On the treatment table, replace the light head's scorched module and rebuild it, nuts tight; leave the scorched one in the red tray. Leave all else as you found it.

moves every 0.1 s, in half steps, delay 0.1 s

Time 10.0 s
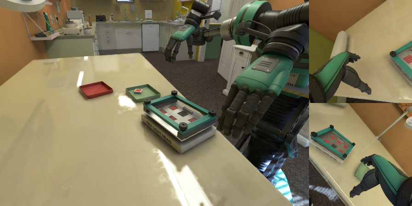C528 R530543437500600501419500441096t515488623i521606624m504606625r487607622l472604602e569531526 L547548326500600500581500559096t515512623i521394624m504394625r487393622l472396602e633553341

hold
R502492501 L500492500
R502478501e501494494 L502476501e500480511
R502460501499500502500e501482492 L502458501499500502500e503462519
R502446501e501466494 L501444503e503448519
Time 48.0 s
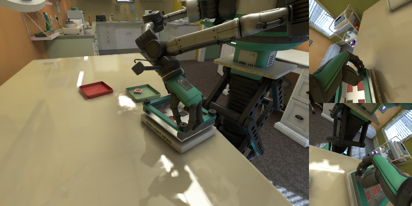C528 R519569407500600499600500498016t515532623i524564625m506562625r490540559l479540553e499510488 L521568348500600501418500557015t509468623i523439624m506438624r490459557l478459551e577495340

R494502501500394503500 L498502489497418500500t513475491i498510497m500511496r499499499
R496500502502394504500e499480421 L498502489496422499500
R494502501502394504500t504521492r499501498l500501499e498444423 L498502489498424499500t512478493m500510496r499499499
R494502501503394502500t505521493i499490497m500490496e498416426 L498504489498424499500t512480493i499510497
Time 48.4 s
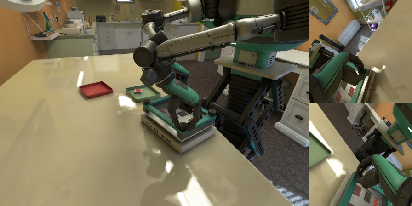C528 R520569407501600499571500570016t513531624i523563625m506562625r491541558l478541552e499509470 L521568348500600501400500503015t512468623i523437625m506437624r490458556l478459551e574499344

R493502503502394501500t505520493m500491496r499501499e505404430 L500504490497422500500
R493502503502394501500t505520493r500502499e511408442 L500504490497424500500t510482494m500509497r500499500
R492502504500394503500t505519493i498492497e513430460 L500504490498424499500t509483494
R492504504500394503500t505519494m500492497e509454480 L500504490498424499500
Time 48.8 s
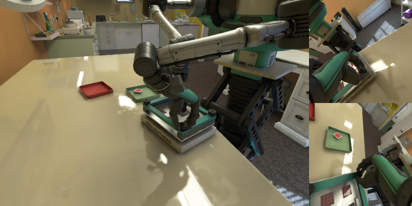C528 R520569407501600499500501600016t513531624i524561625m505561624r490543556l478542551e500491455 L521568348500600501413500450016t515468624i524436625m506437625r490457556l478458551e576502342

R492504504502394501500m500493498 L501504491498424499500
R495502504502394501500t506524491i499493497m500493497 L501504491498424499500t507482494i497513496m500510496
R495504504502394501500t505526491 L501504491500422500500t506480493i497514495
R495504504500394500500t504525492i499493498 L503504492500422500500
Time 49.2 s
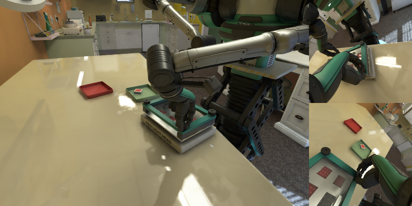C528 R520569407501600500429500571016t516529624i523561624m505559624r490543556l478542551e501482452 L521568347500600500452500412016t517467624i524435626m506438624r490457556l478458551e583503335

R495502504500394500500t502525491m501495498e490472546 L502504494500418500500t505480493i498515495m499510496
R495502504500394500500 L502504497498410499500t505479492i498516495e584504449
R495504504500394500500e492462568 L502504497498402499500t504478492m499510496
R498504503498394499500t500523492m500496498e493468583 L504504498500394500500
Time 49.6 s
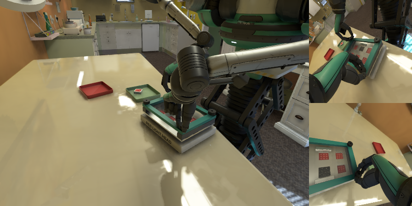C528 R519569407500600501400500500016t518529624i524562625m506559624r490543556l478542551e500476460 L521568347500600499512499401015t518467624i523435625m506439624r490457556l478458551e598504324

R499502502498396499500t499522492m500497498e486512622 L503502500502394501500t502478492
R499502502498400499500t498520493e488546646 L502502501502398501500t502479492e570464476
R500502503497418498500e499552631 L500502503503416500500t501480493i499514496m501507497
R500502500497442498500t498522492i498489496m500494498e507544595 L499502504503440500500t501481493i498515495m501506497
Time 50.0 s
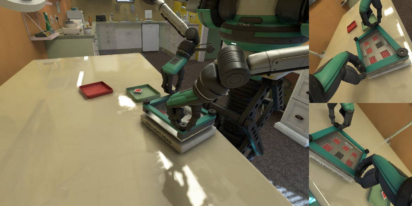C528 R519569407500600501426501432016t519531624i524563625m506560624r490543556l478542551e497476483 L521568346500600499576500435015t518467624i523435625m505440624r490457556l478458551e616500317

R500502500498468499500t498523492i498488496 L499502504502466501500t500482494i498514496m500505498
Lt501482494i498512496m500504498
Rt498523491m500493497 Lt501483494i499511496
Lt502484495i499510497
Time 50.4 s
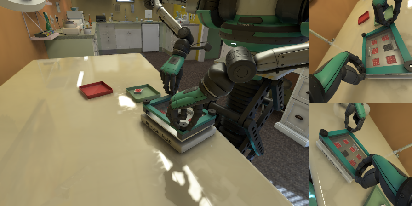C528 R519569407499600501441500419015t518531624i525563625m506560624r490543556l478542551e498481495 L521568346499600500588501453015t516469624i523436625m506440624r490457556l478458551e620497315

Rt498519494i498490497m500494498 Lt501486496i499509498m500504499
R500500500498502499500t499508498i499496499m500498499e500510507 L499500502500502497500t501494498i499504499m500502499
R500498500498504499500t500499500i500501500m500501500e500518510 L499498502500504497500t501500500i499500500m500499500
R500498500498506499500t500499500e500518507 L499498502500506500500t500501500i500499500m500499500
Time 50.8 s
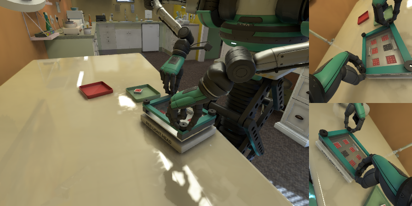C528 R519569407499600501441500420017t518530624i525563625m506561624r490543556l478542551e498482495 L521568346500600500588500452017t516469624i524436625m506439624r490457556l478458551e619496316

R502496501498508499500t500499500i500502500m500502500e499512504 L499498502500508500500t500501500i500498500m500498500
R502496501498520499500t500499500i500502500m500503500 L500496500500520500500t500501500i500497500m500497500
R503496500498536499500t499496500i500504500m500505500 L500494500500536500500t500504500i500495500m500495500
R503498500498560499500t498492500i499507500m500509501r500499502l500500503 L500498497500562500500t499509500i500493500m500491501r500500503l500501501
